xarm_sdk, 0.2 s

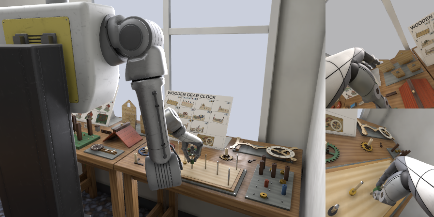R 440 -303 57, -1 0 -100, 42 -91 0, 3, tips 16 37 134, 18 63 136, 7 49 68, -11 46 60. L 649 203 369, 0 0 -100, -100 0 0, 104, tips 9 10 133, 25 -112 135, 6 -113 135, -11 -113 131. Base. Camera -565 -525 607, 90 32 -29, 33 -94 -2
right.set_servo_cartesian([440.3, -303.0, 57.0, -179.9, 0.3, 25.1])
right.set_gripper_position(24)
right.move_thumb(16.3, 36.6, 133.9)
right.move_index(17.7, 62.9, 135.6)
right.move_middle(7.1, 48.5, 67.9)
right.move_ring(-10.7, 46.3, 60.1)
left.set_servo_cartesian([648.9, 203.4, 369.5, 179.9, 0.0, -90.0])
left.set_gripper_position(850)
left.move_thumb(8.8, 9.9, 133.1)
left.move_index(24.9, -112.5, 134.8)
left.move_middle(6.5, -112.5, 135.3)
left.move_ring(-11.4, -113.2, 131.3)
base.move(0.0, 0.0, 0.0)

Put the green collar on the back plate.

right.set_servo_cartesian([440.1, -303.5, 33.2, -179.8, 0.2, 25.1])
right.set_gripper_position(0)
right.move_thumb(19.2, 47.5, 130.9)
right.move_index(18.7, 52.0, 131.4)
right.move_middle(7.0, 48.0, 68.6)
left.set_servo_cartesian([648.7, 202.6, 369.7, 179.9, 0.0, -89.9])
base.move(-0.1, 0.1, 0.0)
